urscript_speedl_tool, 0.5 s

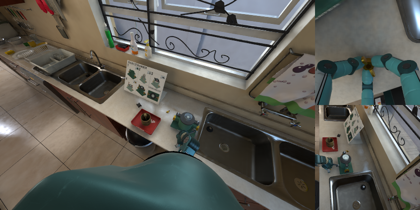R 170 784 238, 0 100 0, 7 0 -100, 12, tips 0 -13 151, 14 8 152, -11 7 151. Base. Camera 799, 0 80 60, 100 0 0

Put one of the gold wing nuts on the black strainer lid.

speedl(in_tool([0.030, -0.027, -0.144, 0.00, -0.02, -0.02]), a=5)
rq_move(255)
set_thumb([0.000, 0.000, 0.000])
set_index([0.000, 0.000, 0.000])
set_middle([0.000, 0.000, 0.000])
set_base([0.000, 0.000, 0.000])
